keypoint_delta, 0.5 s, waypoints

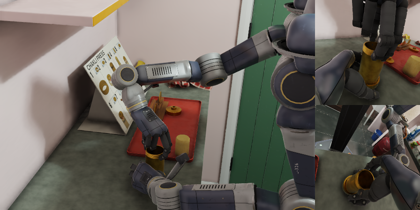R 10 600 927, 0 100 0, 75 0 -67, 50, tips 16 14 124, 24 79 126, 7 78 125, -10 43 56, -22 42 51. L 12 684 923, 26 61 75, 84 23 -49, 85, tips 15 3 124, 21 -97 126, 4 -97 125, -13 -97 122, -28 -98 106. Base. Camera 1511, 1 44 90, 100 -3 0

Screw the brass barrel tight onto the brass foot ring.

R500501499511501491489501511t500520497i499489498m500491498r500500500l501499500 L502501505480496511518506489t500488500i500511500m500512500r500511500l501510504 B500500500
